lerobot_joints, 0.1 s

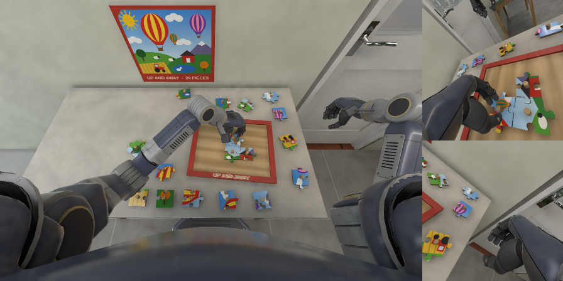R joints 86 42 -59 101 49 -83 -11, 442 -434 135, 0 0 -100, 100 0 0, 27, tips 15 26 124, 21 68 126, 4 68 125, -12 69 122, -28 70 109. L joints 8 31 -53 88 39 -69 -15, 433 -93 49, -4 -5 -100, -44 90 -3, 23, tips 15 -27 124, 24 -66 126, 6 -65 125, -10 -41 63, -21 -40 57. Torso joints 594. Base. Head 0 62. Camera 97 -2 636, 47 0 -88, 0 -100 0
{"right_j1.pos": 86.3, "right_j2.pos": 42.2, "right_j3.pos": -58.7, "right_j4.pos": 101.2, "right_j5.pos": 48.7, "right_j6.pos": -82.8, "right_j7.pos": -11.2, "right_grip.pos": 28, "right_thumb_x.pos": 15.0, "right_thumb_y.pos": 26.0, "right_thumb_z.pos": 124.3, "right_index_x.pos": 21.0, "right_index_y.pos": 67.9, "right_index_z.pos": 125.9, "right_middle_x.pos": 4.1, "right_middle_y.pos": 67.8, "right_middle_z.pos": 125.2, "right_ring_x.pos": -12.4, "right_ring_y.pos": 68.5, "right_ring_z.pos": 121.7, "right_little_x.pos": -27.8, "right_little_y.pos": 69.9, "right_little_z.pos": 109.1, "left_j1.pos": 7.9, "left_j2.pos": 31.1, "left_j3.pos": -53.2, "left_j4.pos": 88.0, "left_j5.pos": 38.7, "left_j6.pos": -69.4, "left_j7.pos": -15.2, "left_grip.pos": 24, "left_thumb_x.pos": 14.9, "left_thumb_y.pos": -27.1, "left_thumb_z.pos": 124.1, "left_index_x.pos": 24.1, "left_index_y.pos": -65.7, "left_index_z.pos": 125.7, "left_middle_x.pos": 6.0, "left_middle_y.pos": -65.1, "left_middle_z.pos": 124.7, "left_ring_x.pos": -9.7, "left_ring_y.pos": -40.8, "left_ring_z.pos": 62.8, "left_little_x.pos": -21.5, "left_little_y.pos": -40.3, "left_little_z.pos": 56.6, "t1.pos": 593.8, "forward.pos": 0.0, "left.pos": 0.0, "turn_left.pos": 0.0, "pan.pos": 0.0, "tilt.pos": 62.0}

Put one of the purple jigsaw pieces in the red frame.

{"right_j1.pos": 86.3, "right_j2.pos": 42.2, "right_j3.pos": -58.7, "right_j4.pos": 101.3, "right_j5.pos": 48.7, "right_j6.pos": -82.9, "right_j7.pos": -11.2, "right_grip.pos": 28, "right_thumb_x.pos": 15.0, "right_thumb_y.pos": 25.7, "right_thumb_z.pos": 124.4, "right_index_x.pos": 20.9, "right_index_y.pos": 68.4, "right_index_z.pos": 125.5, "right_middle_x.pos": 4.1, "right_middle_y.pos": 67.8, "right_middle_z.pos": 125.2, "right_ring_x.pos": -12.5, "right_ring_y.pos": 68.4, "right_ring_z.pos": 121.8, "right_little_x.pos": -27.8, "right_little_y.pos": 70.6, "right_little_z.pos": 109.0, "left_j1.pos": 11.5, "left_j2.pos": 30.6, "left_j3.pos": -52.5, "left_j4.pos": 92.2, "left_j5.pos": 39.9, "left_j6.pos": -73.8, "left_j7.pos": -16.5, "left_grip.pos": 27, "left_thumb_x.pos": 15.1, "left_thumb_y.pos": -25.8, "left_thumb_z.pos": 124.0, "left_index_x.pos": 24.1, "left_index_y.pos": -67.6, "left_index_z.pos": 125.7, "left_middle_x.pos": 6.0, "left_middle_y.pos": -67.0, "left_middle_z.pos": 124.7, "left_ring_x.pos": -9.7, "left_ring_y.pos": -40.1, "left_ring_z.pos": 64.0, "left_little_x.pos": -21.5, "left_little_y.pos": -40.3, "left_little_z.pos": 58.6, "t1.pos": 593.7, "forward.pos": -0.1, "left.pos": 0.0, "turn_left.pos": 0.0, "pan.pos": 0.0, "tilt.pos": 61.9}
